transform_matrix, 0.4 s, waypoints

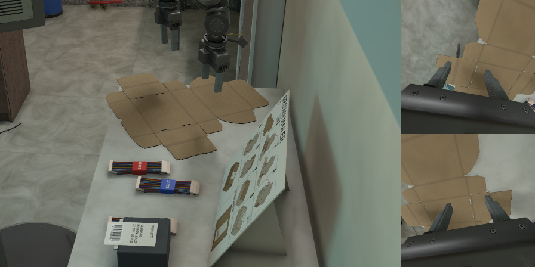R 611 -180 151, 0 9 -100, -1 -100 -9, 70. L 612 124 152, 0 -9 -100, -1 -100 9, 70. Base. Camera -191 -1595 1010, 40 74 -54, 89 -46 3
right matrix: 1.000 -0.007 0.000 0.611 -0.007 -0.996 0.089 -0.180 0.000 -0.089 -0.996 0.151; gripper: 0.070
left matrix: 1.000 -0.006 -0.002 0.612 -0.006 -0.996 -0.089 0.124 -0.002 0.089 -0.996 0.152; gripper: 0.070
base: 0.000 0.000 0.000

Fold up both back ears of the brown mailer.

right matrix: 1.000 -0.006 0.001 0.612 -0.006 -0.996 0.087 -0.176 0.001 -0.087 -0.996 0.151
left matrix: 1.000 -0.004 -0.001 0.611 -0.005 -0.996 -0.090 0.129 0.000 0.090 -0.996 0.152
base: 0.000 0.000 -0.058
